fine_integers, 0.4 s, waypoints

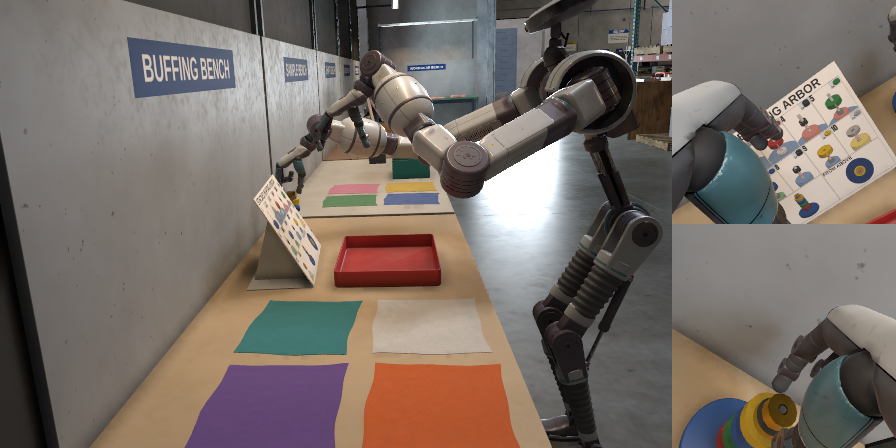R 1005 -158 179, 0 -1 -100, 100 1 0, 20, tips 12 31 154, 32 87 155, 9 56 86. L 776 151 376, 0 0 -100, -100 0 0, 119, tips 22 14 152, 30 -130 154, 6 -130 154. Base. Camera 614 2005 586, 10 -96 -24, -99 -9 -5
100521,-15768,17931,22086,22252,-134,1955,1184,3118,15356,3241,8661,15508,866,5566,8636,77626,15058,37566,-22211,22196,24,11900,2155,1358,15193,2990,-12960,15359,581,-13013,15447,0,0,0

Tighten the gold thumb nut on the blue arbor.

100525,-15762,17924,22089,22252,-136,0,497,4803,15376,3975,7093,15414,864,5558,8638,77631,15062,37562,-22212,22197,26,11900,2155,1357,15193,2990,-12960,15359,581,-13013,15447,-6,-7,-1
